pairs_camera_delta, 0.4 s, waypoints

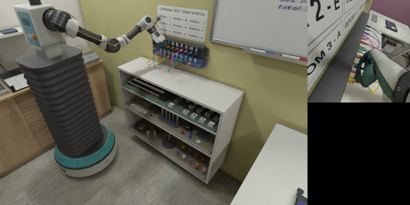R 69 -422 1467, 20 60 77, 68 48 -55, 0, tips 17 35 106, 19 56 108, 6 45 62, -10 44 56, -22 42 51. Base. Camera 1549, -3 -81 -58

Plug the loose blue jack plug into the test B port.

position x=+5 y=-6 z=+6 rotation rx=+0.0 ry=-0.1 rz=-0.1 grip=+1 thumb thumb_x=+4 thumb_y=+23 thumb_z=-15 index index_x=+4 index_y=-20 index_z=-15 middle middle_x=+0 middle_y=+0 middle_z=-1 ring ring_x=+0 ring_y=+0 ring_z=+0 little little_x=+0 little_y=+0 little_z=+0
